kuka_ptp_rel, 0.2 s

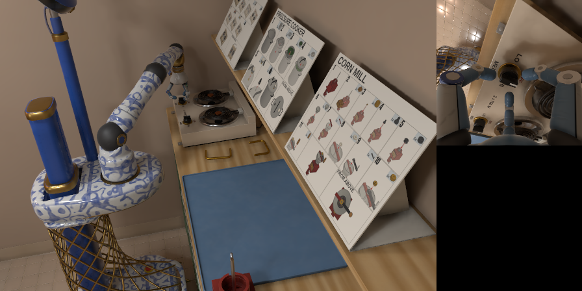R joints -45 61 40 45 -34 83 75, 374 541 104, -1 0 -100, 100 -5 -1, 48, tips 0 -32 133, 28 16 133, -28 16 133. Torso joints 551. Base. Camera 263 -1512 1034, 11 85 -52, 98 -18 -8

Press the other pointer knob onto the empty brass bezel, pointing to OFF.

PTP_REL {A1 -0.10, A2 -0.84, A3 2.14, A4 -1.49, A5 -1.19, A6 2.82, A7 0.42}
GRIP(70.9)
SET_thumb({thumb_x 0.0, thumb_y -10.8, thumb_z 11.5})
SET_index({index_x 9.6, index_y 5.4, index_z 10.6})
SET_middle({middle_x -9.7, middle_y 6.2, middle_z 10.7})
